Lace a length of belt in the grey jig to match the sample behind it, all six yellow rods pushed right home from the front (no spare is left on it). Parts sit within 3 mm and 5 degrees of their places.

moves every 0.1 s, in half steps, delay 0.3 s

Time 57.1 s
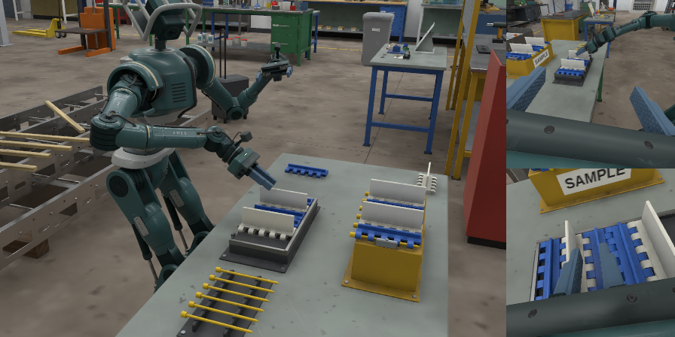C522 R519646581579554470465499406023e410607568 L521597726485511402404523518110e481648793

R527506605e592526532
R526508606
R526508606501502501500
R526510606
R527510605
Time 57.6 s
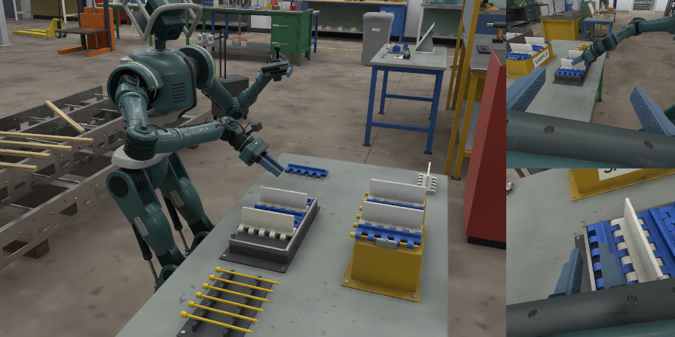C522 R526648610578554469463499407023e433615575 L521597726485511402404523518110e481648793

R527512605
R527512605500502500500
R527512605
R527514608501502501500
R528516606
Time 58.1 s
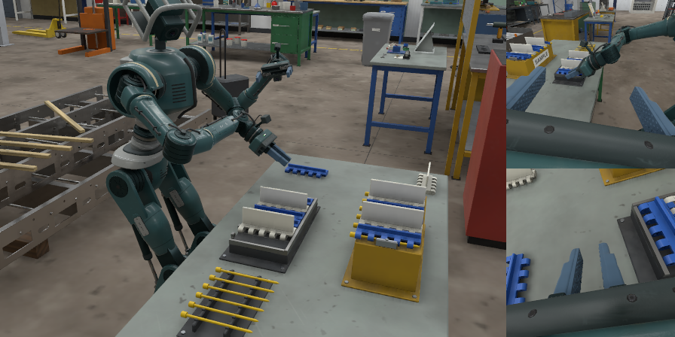C522 R534651638577555468462500407023e456623593 L521597726485511402404523518110e481648793

R528518603
R528520595500500500500
R527524586
R526526567
R522528547
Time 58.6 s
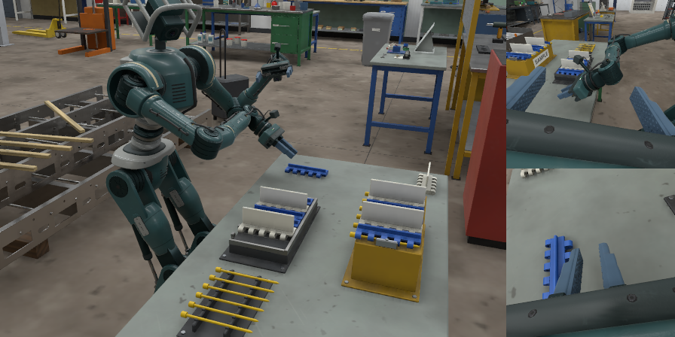C522 R542655666576555467461500408023e470627618 L521597726485511402404523518110e481648793

R515524525
R510518509
R504510501
hold
hold
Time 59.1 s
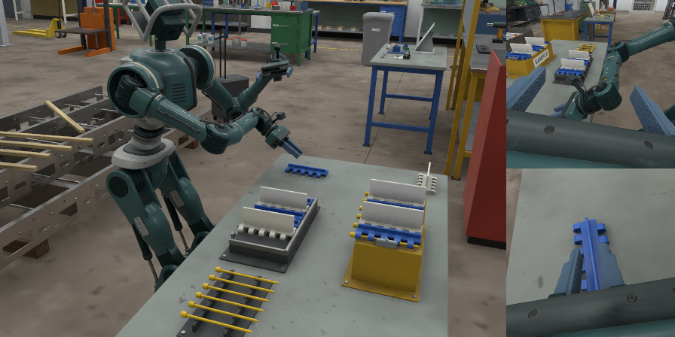C522 R547662679576555467460499408023e473629630 L521597726485511402404523518110e481648793

hold
R504506498
R507514498
R510526498
R512534495
R512532495
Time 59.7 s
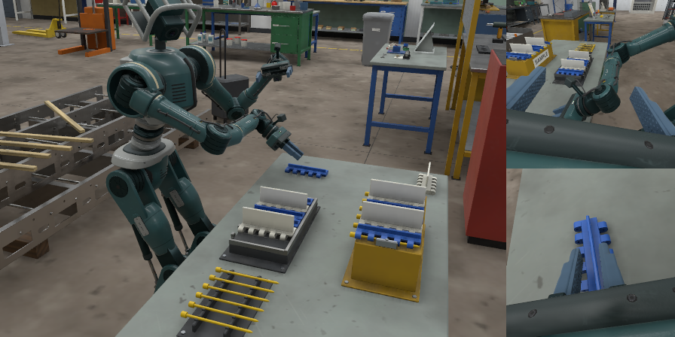C522 R548663679577555467461500408023e472629630 L521597726485511402404523518110e481648793

R511526497
R507518498
R504510498501500501477
R501504499
R501502499
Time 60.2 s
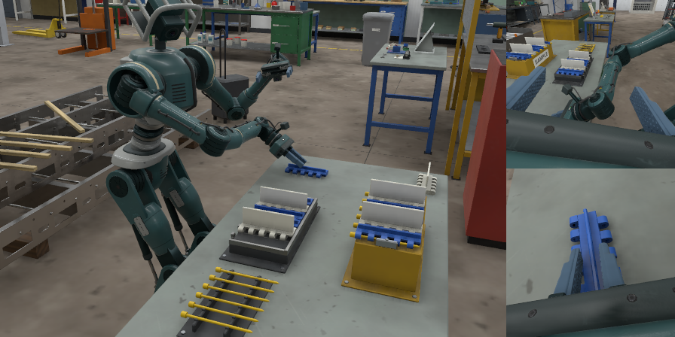C522 R551671678577555467461500408023e471632632 L521597726485511402404523518110e481648793

hold
hold
hold
hold
R500490500
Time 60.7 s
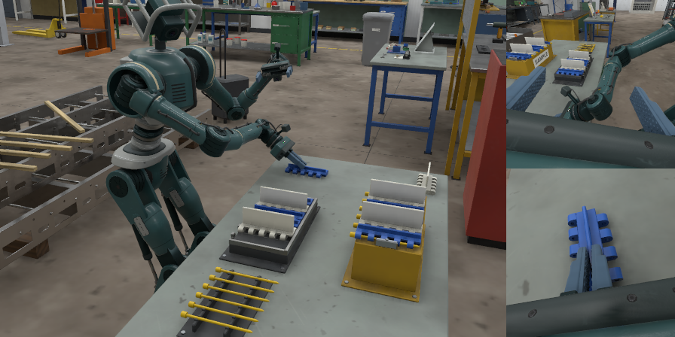C522 R552672678576556467461500408005e471632632 L521597726485511402404523518110e481648793

R500474500
R500448497
R498426493499500499500
R495408482
R491400471
R488404454
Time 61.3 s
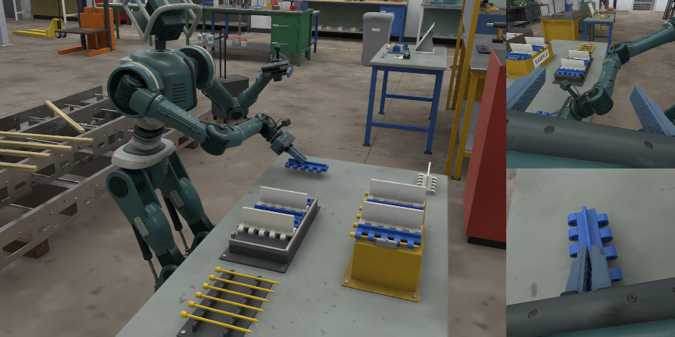C522 R551662677576556467461500408005e473628630 L521597726485511402404523518110e481648793

R481412440
R476426422
R473440411500498500500
R471456404
R469470397
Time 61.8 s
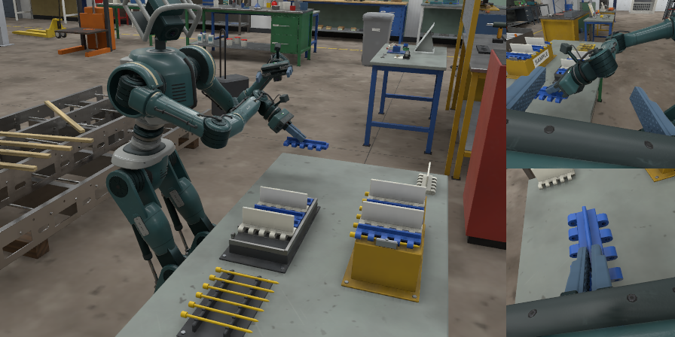C522 R547638664576556468461500408005e472618615 L521597726485511402404523518110e481648793

R467482396497500500500
R469488394
R467492396
R467494393500500500500
R466498394
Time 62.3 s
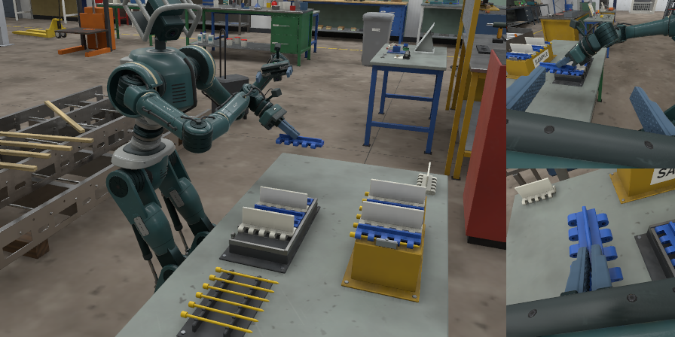C522 R538630634577556468462499407005e458615592 L521597726485511402404523518110e481648793

R466496394500498500500
R467498396
R468498396
R467502396
R468500396
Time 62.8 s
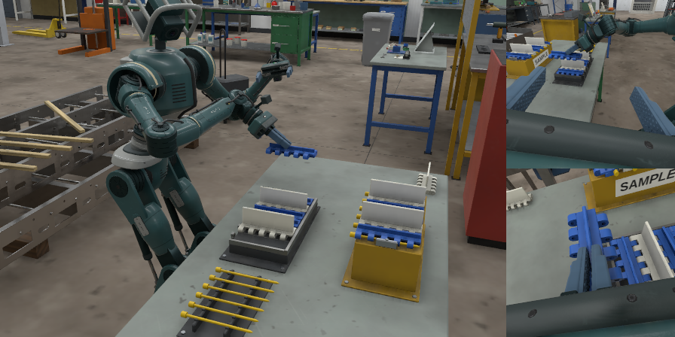C522 R529629609577556469464499407005e434612574 L521597726485511402404523518110e481648793

R467502393499500499500
R467504393
R467506393
R467508396499498501500
R468512396
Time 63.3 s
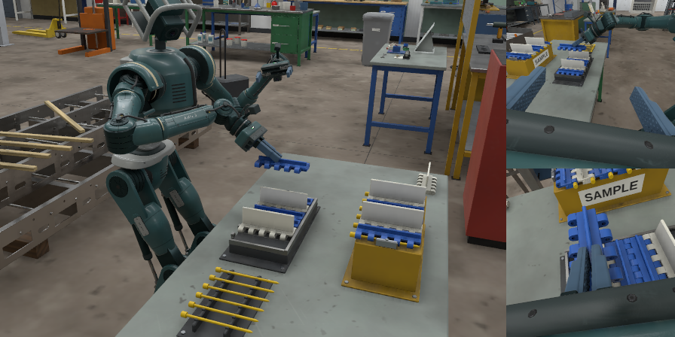C522 R520630581577555469464499407005e409606567 L521597726485511402404523518110e481648793

R468518396
R468530398
R471540404
R474552418
R480560436
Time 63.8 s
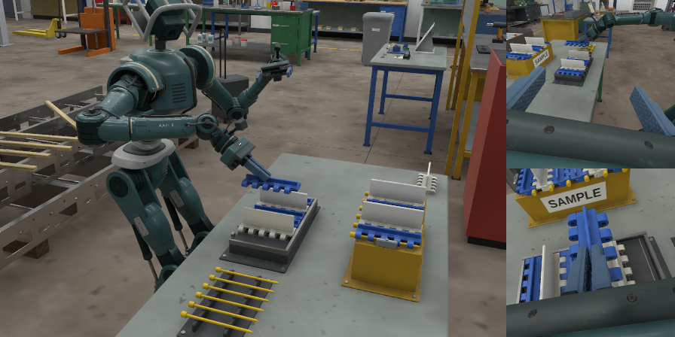C522 R511635553577556470465498406005e394601567 L521597726485511402404523518110e481648793

R486560458
R493554478
R497538492
R497526497
R499512499
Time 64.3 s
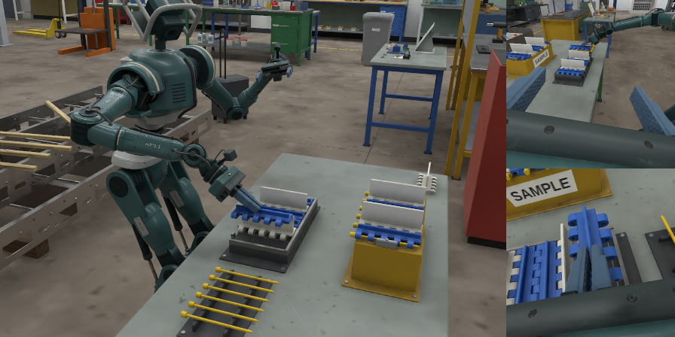C522 R506650538577556470465498406005e392602568 L521597726485511402404523518110e481648793

hold
hold
hold
R501508501501498499500
R503520503
R501530501
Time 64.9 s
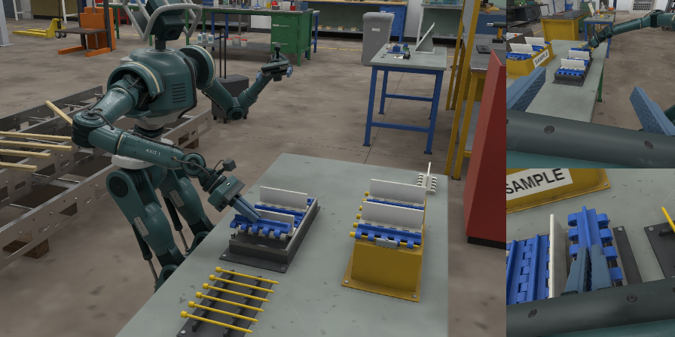C522 R506653537577556470465498406005e392603568 L521597726485511402404523518110e481648793

R501534501
R500532500501500501500
R500524500
R500516500
R500510500
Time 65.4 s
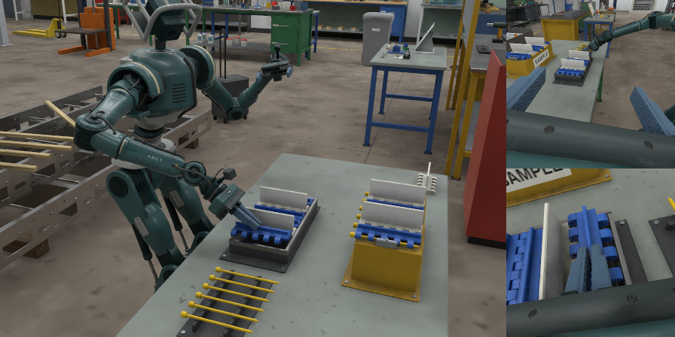C522 R507661538578556471466499406005e394606568 L521597726485511402404523518110e481648793

hold
R500500500
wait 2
R500498500500500500512
hold
R500496500
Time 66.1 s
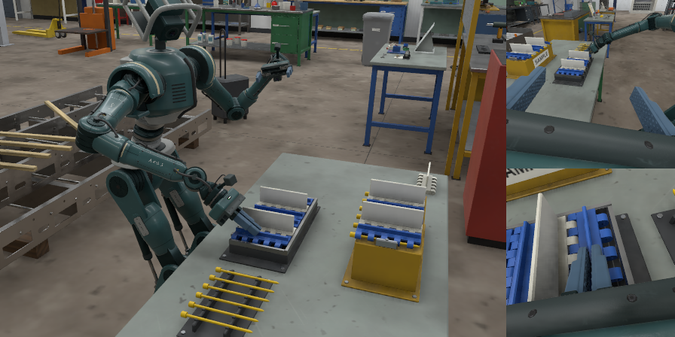C522 R507663538577556471466499406005e395607568 L521597726485511402404523518110e481648793

R500496500
R500488500
R497476500
R493454502
R488438505
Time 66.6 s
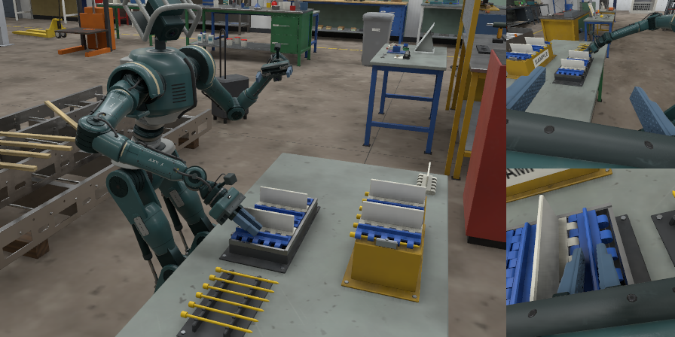C522 R507662538577556471466499406017e395606568 L521597726485511402404523518110e481648793

R482436508
R479444508
R481462507
R486478504
hold
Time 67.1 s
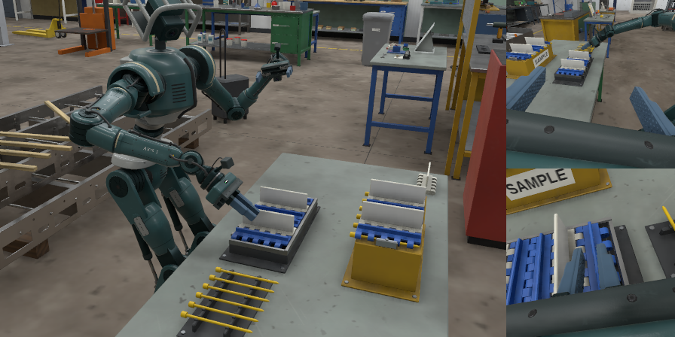C522 R504649539577556471466499406017e388600568 L521597726485511402404523518110e481648793

R499498501
hold
R500500500
hold
B500499500
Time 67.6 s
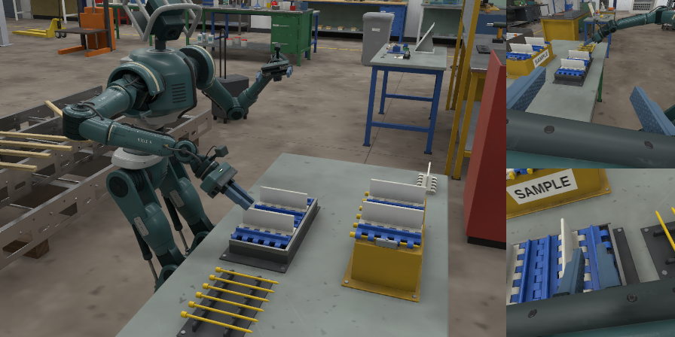C522 R501645539577556471466499406017e386598568 L521597726485511402404523518110e481648793

B499495500
B497491500
B495487500
B494484500
B493481500
B492478500
B491474500
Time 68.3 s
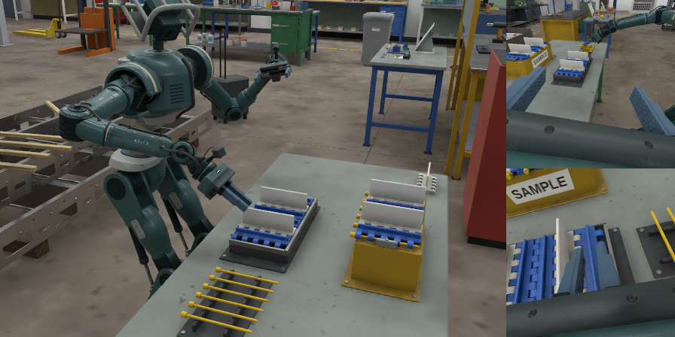C522 R498645536577556471466499406017e383598564 L518597722485511402404523518110e478648789

B490472500
B488469500
B488467499
B487465499
B487464500
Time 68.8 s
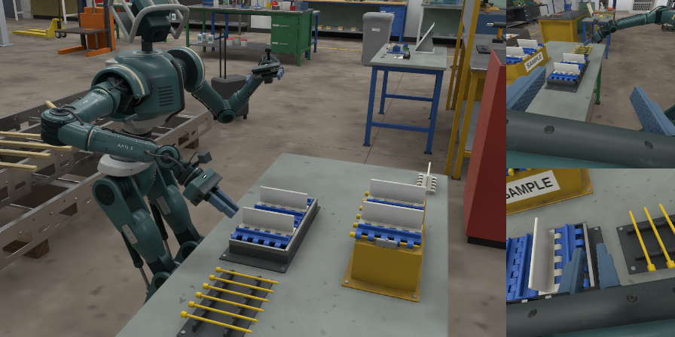C522 R489645525577556471466499406017e373598553 L509597711485511402404523518110e468648777

B486463500
B486461500
B486460500
B486460500
B485461500
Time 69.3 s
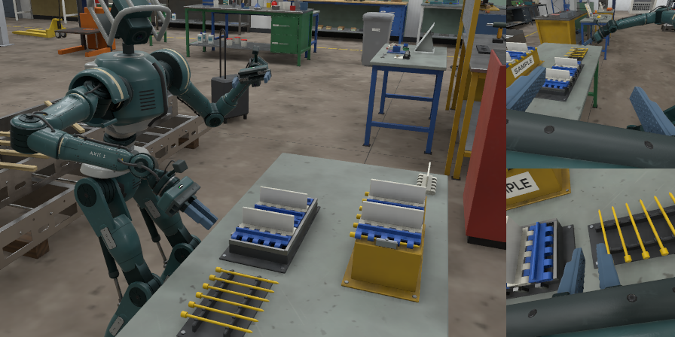C522 R476645510577556471466499406017e359598537 L496597696484511402404523518110e455648761

B485461500
B486462500
B487463499
B487464499
B488466500
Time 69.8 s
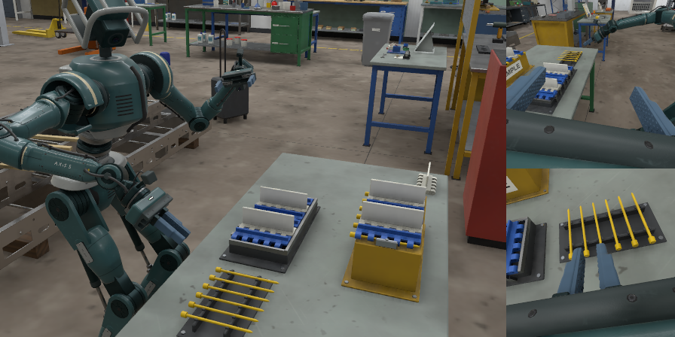C522 R461644492577556471466499406017e345598520 L481597678484511402404523518110e441648744

B488468500
B489470500
B490473500
B491476500
B492479500
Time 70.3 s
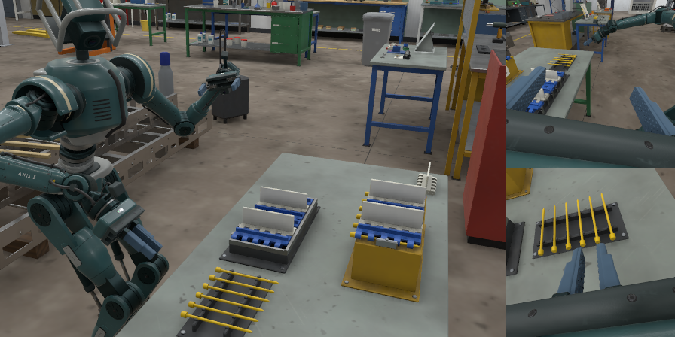C522 R449645477577556471465499406017e332598505 L469597663484511402404523518110e428648729

B494482500
B495485500
B496489500
B497493500
B499496500
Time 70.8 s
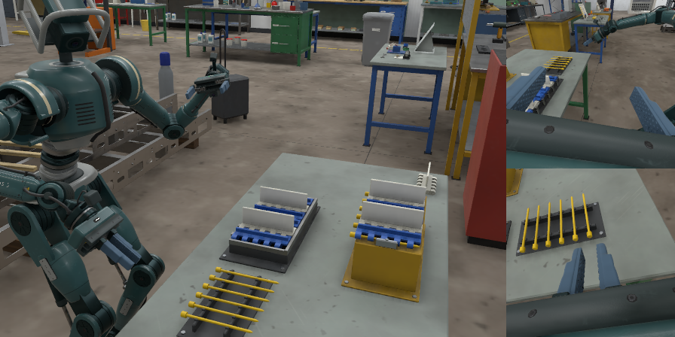C522 R440645468577556471465499406017e325598496 L461597654484511402404523518110e421648721

hold
hold
hold
hold
hold
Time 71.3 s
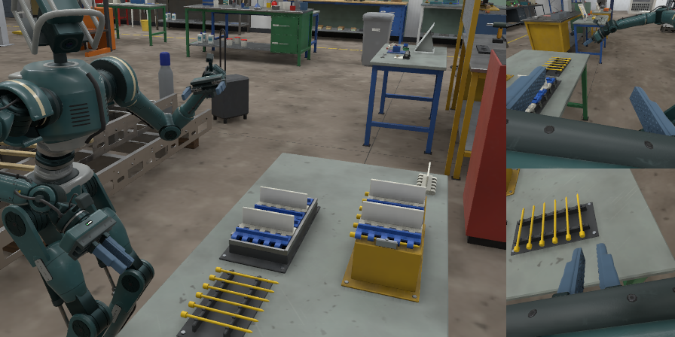C522 R439645465577556471465499406017e324598495 L459597651484511402404523518110e420648719

R506502508500500500506
R515502519
R528504538
R540506554
R553508569
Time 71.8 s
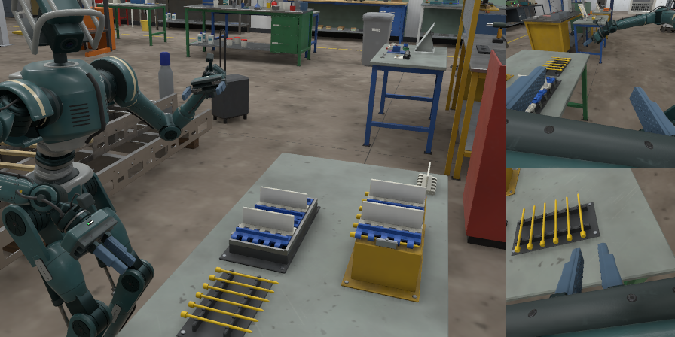C522 R440645467577556471465499406023e325599494 L459597651484511402404523518110e420648719

R560506580500500497500
R564506584
R564506584500502497500
R566512586500502497500
R563518583
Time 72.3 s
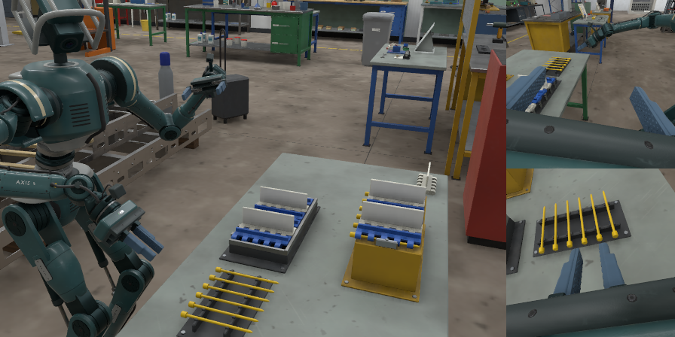C522 R454647485578555471465500406023e337607493 L459597651484511402404523518110e420648719

R559526572500500497500
R554532559
R543538539499500499500
R532540521
R519532509
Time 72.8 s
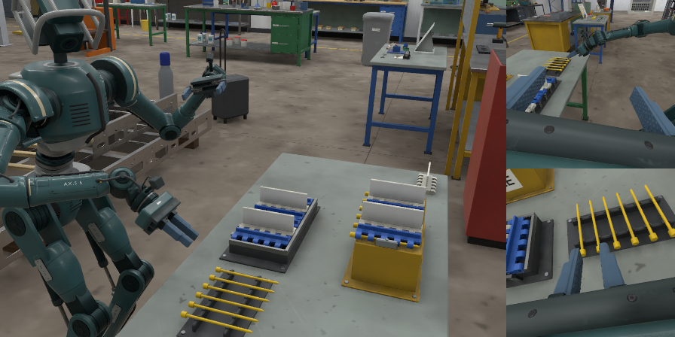C522 R471652505579554470464500407023e357619498 L459597651484511402404523518110e420648719

R511520502
hold
hold
hold
hold
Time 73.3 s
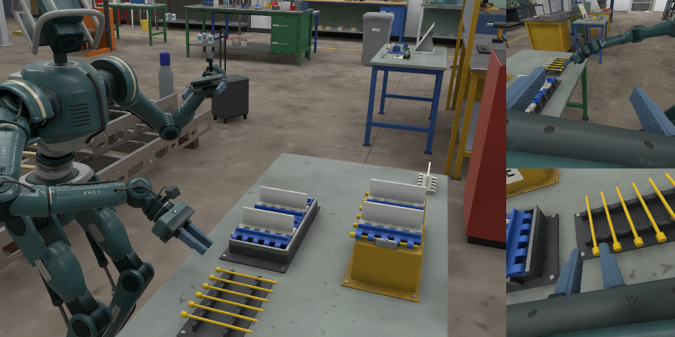C522 R476659508579553470464500407023e362623500 L459597651484511402404523518110e420648719

hold
R499500499
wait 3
R503508500
R505516497
R512528492
R516538491499498501500
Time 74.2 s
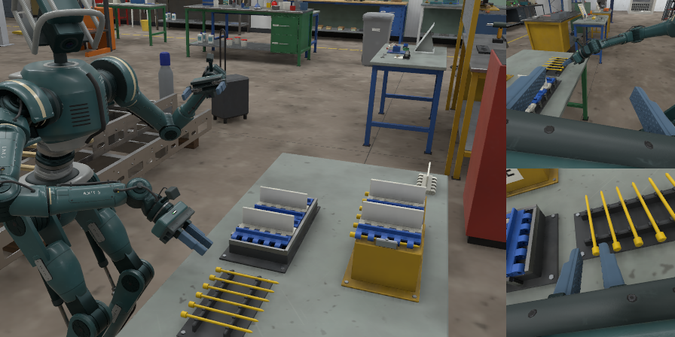C522 R476659508579553470464500407023e362623501 L459597651484511402404523518110e420648719

R516542491
R516538491
R514532494
R511526497
R505518497
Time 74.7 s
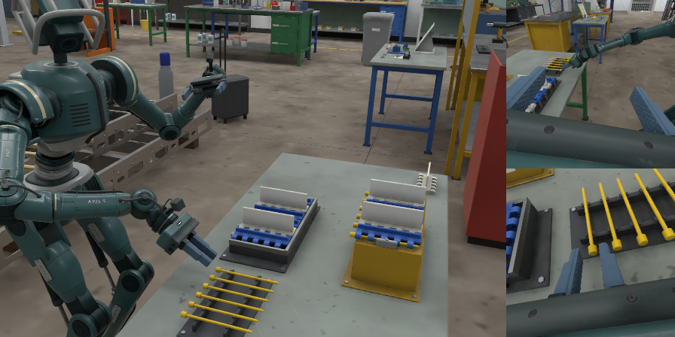C522 R480668506579554470465499406023e365627503 L459597651484511402404523518110e420648719

R504510498
hold
hold
R499500499500500500477
hold
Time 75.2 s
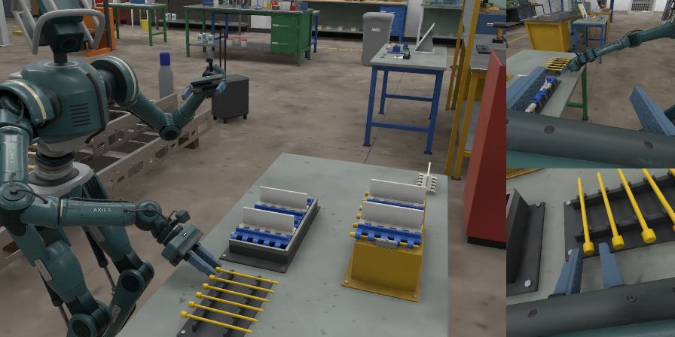C522 R482673505579554470465499406023e367629505 L459597651484511402404523518110e420648719

R500500500
hold
hold
hold
R500488500
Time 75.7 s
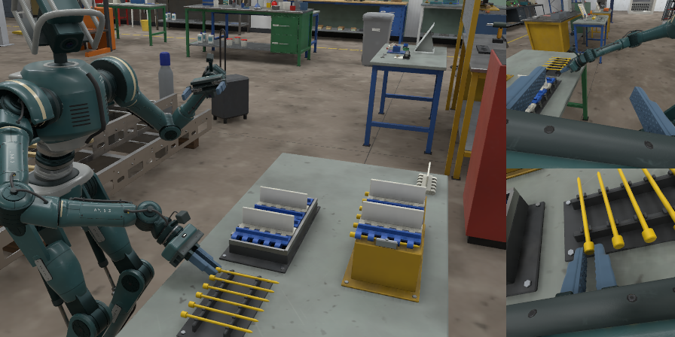C522 R482673505579554470465499406011e367629505 L459597651484511402404523518110e420648719

R499472501
R493450510
R490436523
R480432549
R470442575
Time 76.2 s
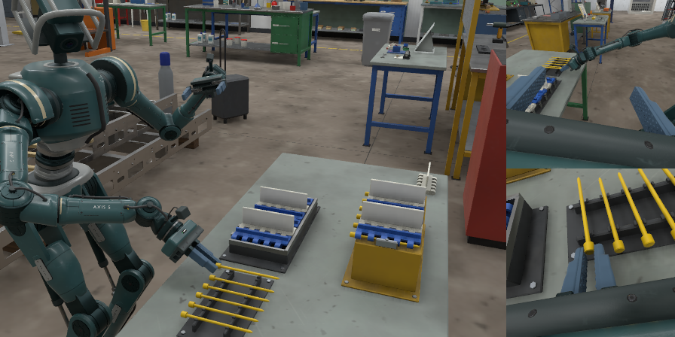C522 R481667506579554470465499406011e366626503 L459597651484511402404523518110e420648719

R464456591
R462468600
R464478607
R467484610
R475488612
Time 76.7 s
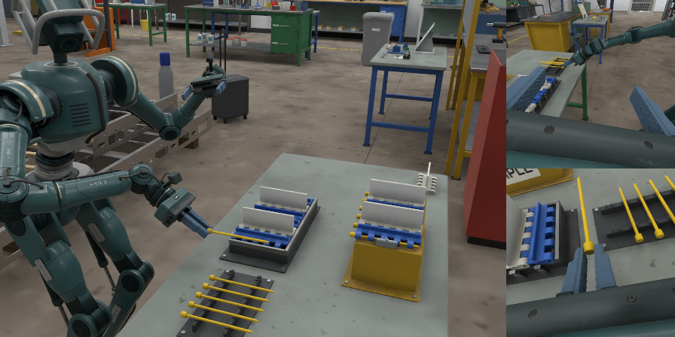C522 R474653526579553470465499406011e366624502 L459597651484511402404523518110e420648719

R485490613
R498490613
R506492613499502499500
R518492612
R526494612
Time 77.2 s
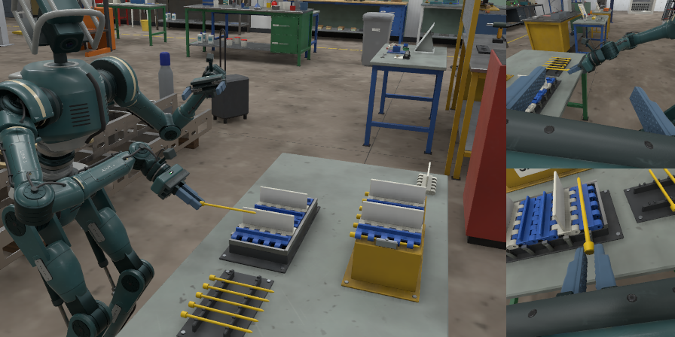C522 R468650556579554470465499406011e380631513 L459597651484511402404523518110e420648719

R530496610
R530498610
R524498605
R517502598
R507506582
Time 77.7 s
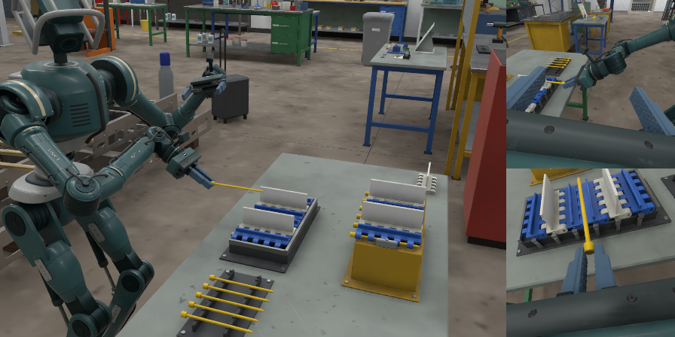C522 R475648585579553469464498407011e400635536 L459597651484511402404523518110e420648719

R498508565
R492506542
R490506523
R493504510
hold
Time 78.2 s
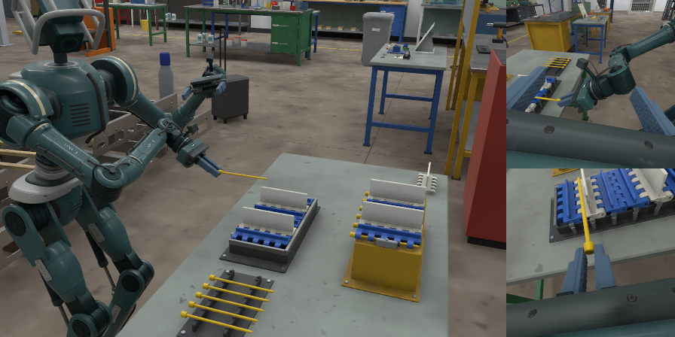C522 R477649605579553469464499407011e406635554 L459597651484511402404523518110e420648719

hold
hold
R493508502
R483516507
R474530511
R470542513
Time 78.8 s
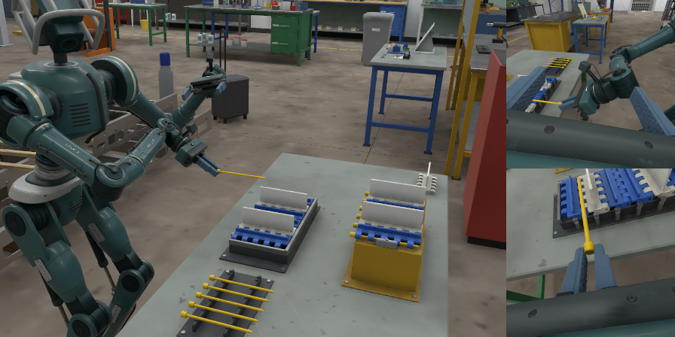C522 R476650607579553469464499407011e406636554 L459597651484511402404523518110e420648719

R474548514
R482548511501500501500
R491544510
R497540506
R504532501
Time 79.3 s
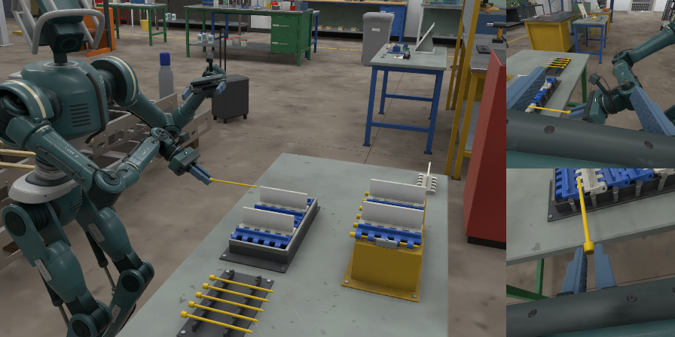C522 R469661610579553469464499407011e403641556 L459597651484511402404523518110e420648719

R511526497
R518516495
R524506492
R524500492
R519500493
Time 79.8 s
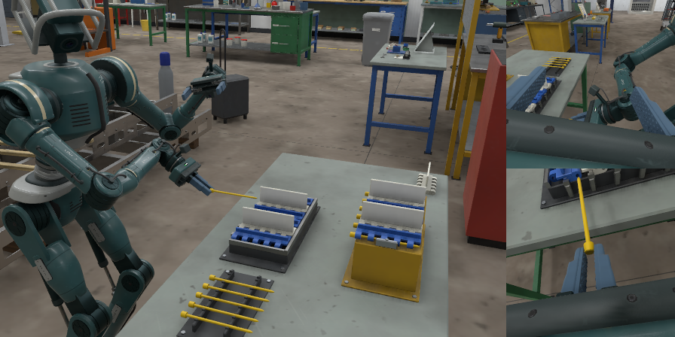C522 R471669610579553469464499407011e401643557 L459597651484511402404523518110e420648719

R514498496
R508498497
hold
hold
R500500500
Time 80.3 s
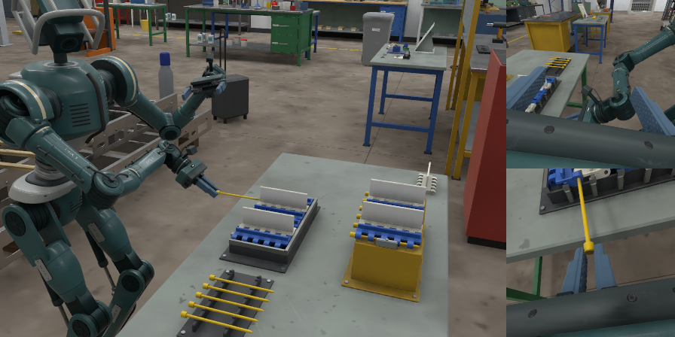C522 R475669609579553470465499407011e402642556 L459597651484511402404523518110e420648719

hold
R503500500
R508500497
R519500493
R539500486
R556500480
R568500475
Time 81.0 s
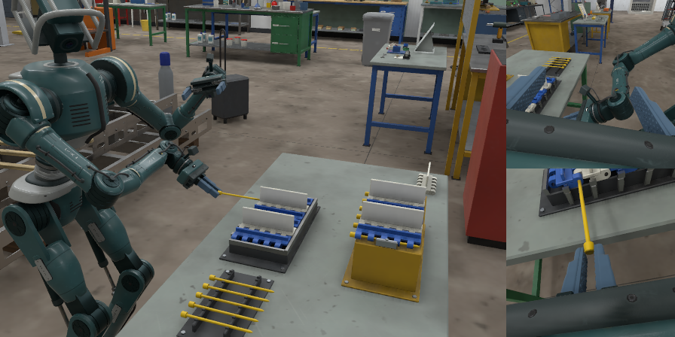C522 R478669608579553469464499407011e403642556 L459597651484511402404523518110e420648719

R572500473500502500500
R571500475
R567498476
R560500478
R551498482
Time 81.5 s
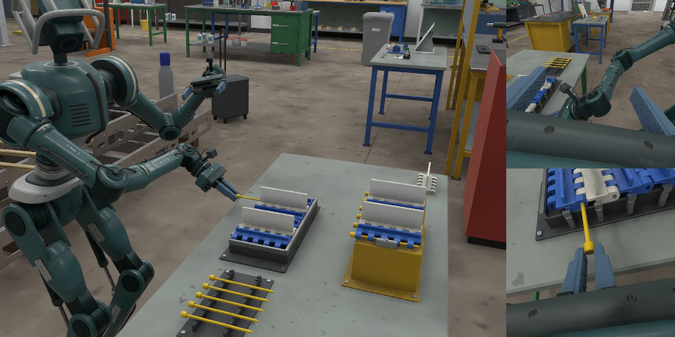C522 R495669601578553469464499407011e407637558 L459597651484511402404523518110e420648719

R539500486
R531500490
R521500492
R512500495
hold
